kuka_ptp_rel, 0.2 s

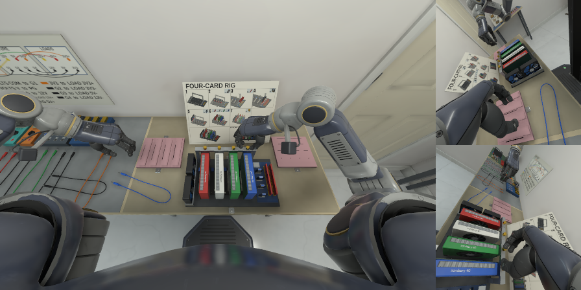R joints 53 58 -66 121 78 -88 -10, 371 -102 220, 0 -1 -100, 39 92 -1, 20, tips 15 31 123, 23 66 125, 6 66 125, -10 40 65, -21 39 59. L joints 92 93 -93 100 128 -76 -77, 351 333 208, 0 0 -100, -18 98 0, 39, tips 15 -20 124, 23 -73 125, 7 -74 125, -10 -40 66, -21 -39 59. Torso joints 618. Base. Head 0 57. Camera 102 1 646, 54 0 -84, 0 -100 0

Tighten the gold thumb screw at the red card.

R: PTP_REL {A1 -6.41, A2 0.80, A3 -0.31, A4 -4.93, A5 1.58, A6 1.59, A7 -5.83}
R: GRIP(24.0)
L: GRIP(38.6)
